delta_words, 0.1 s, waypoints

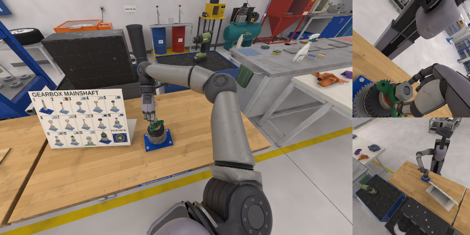R -104 399 352, 0 100 0, 3 0 -100, 26, tips 13 13 104, 12 66 105, 6 37 62, -8 34 55. Base. Head -35 48. Camera 584, 0 74 67, 100 0 0

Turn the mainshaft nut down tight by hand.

R right 1 down 2 away 1 ccw 3 close 9t500506500i500492500m500500500r500500500 B500500500 E501500
